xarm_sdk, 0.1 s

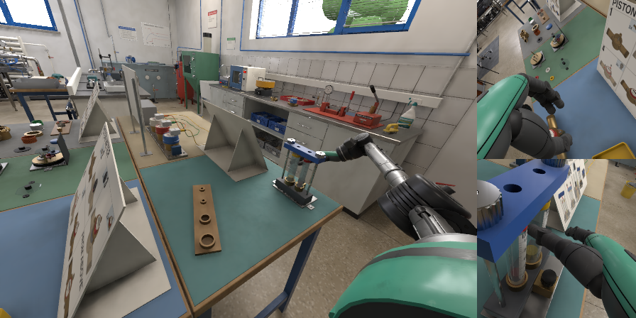R 452 -660 82, 4 42 -91, 100 4 6, 49, tips 83 73 88, 24 133 108, 4 142 112, -17 137 105, -43 119 88. L 511 202 350, 0 -1 -100, -100 0 0, 37, tips 15 -21 124, 24 -73 126, 6 -73 125, -10 -40 66, -21 -39 59. Base. Head -36 21. Camera 138 -56 459, 70 -54 -47, -58 -81 8
right.set_servo_cartesian([451.9, -660.0, 81.9, 175.9, -24.5, 94.0])
right.set_gripper_position(438)
right.move_thumb(83.1, 73.5, 88.2)
right.move_index(24.2, 133.4, 107.5)
right.move_middle(4.2, 142.5, 112.0)
right.move_ring(-17.0, 136.8, 105.5)
right.move_little(-43.1, 119.4, 88.4)
left.set_servo_cartesian([510.8, 202.4, 350.0, -179.7, -0.3, -90.0])
left.set_gripper_position(327)
left.move_thumb(15.2, -20.7, 124.2)
left.move_index(23.9, -72.8, 125.6)
left.move_middle(5.9, -72.6, 125.4)
left.move_ring(-9.6, -39.8, 66.0)
left.move_little(-21.5, -39.3, 59.2)
base.move(0.0, 0.0, 0.0)
head.move(-35.6, 21.4)

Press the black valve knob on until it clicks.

right.set_servo_cartesian([465.1, -654.5, 82.9, 178.5, -25.3, 90.6])
right.set_gripper_position(0)
right.move_thumb(42.1, 66.5, 89.2)
right.move_index(17.2, 55.4, 126.5)
right.move_middle(5.2, 46.5, 92.0)
right.move_ring(-12.0, 49.8, 101.5)
right.move_little(-30.1, 60.4, 100.4)
left.set_servo_cartesian([516.6, 203.8, 346.6, -180.1, -0.4, -90.0])
left.set_gripper_position(330)
left.move_thumb(15.1, -20.1, 124.2)
left.move_index(23.7, -72.3, 125.7)
left.move_middle(6.0, -72.6, 125.4)
left.move_ring(-9.7, -39.8, 66.0)
left.move_little(-21.3, -39.3, 59.2)
base.move(0.9, 0.1, 0.2)
